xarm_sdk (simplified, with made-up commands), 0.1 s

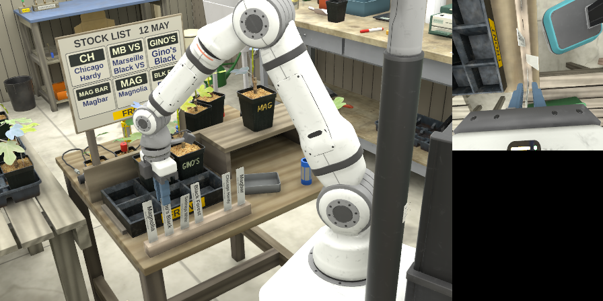R 514 103 152, 2 -1 -100, -95 31 -2, 18. Base. Camera -315 814 822, 58 -68 -45, -78 -62 -7
arm.set_servo_cartesian([513.7, 102.9, 152.1, -178.9, -0.3, -108.1])
arm.set_gripper_position(139)
base.move(0.0, 0.0, 0.0)

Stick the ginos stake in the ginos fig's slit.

arm.set_servo_cartesian([513.8, 102.9, 141.9, -178.8, -0.2, -108.1])
base.move(0.1, 0.0, 0.0)
